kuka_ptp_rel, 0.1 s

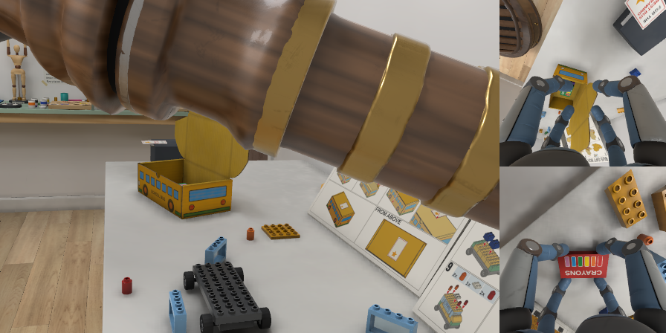R joints 82 76 -98 37 88 -73 -127, 438 -969 18, 0 0 -100, 13 99 0, 78, tips 0 -49 178, 49 -1 178, -1 49 178, -50 1 178. L joints 55 96 -102 103 103 -60 -71, 707 226 219, 10 -30 -95, 43 87 -24, 59, tips 0 40 179, 39 0 179, 0 -39 179, -39 0 179. Torso joints 321. Base. Camera 151 -997 371, 57 79 -23, 82 -57 6

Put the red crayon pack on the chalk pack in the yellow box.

R: PTP_REL {A1 0.19, A2 0.20, A3 0.09, A4 0.36, A5 -0.05, A6 -0.21, A7 0.15}
R: GRIP(62.9)
L: GRIP(59.3)
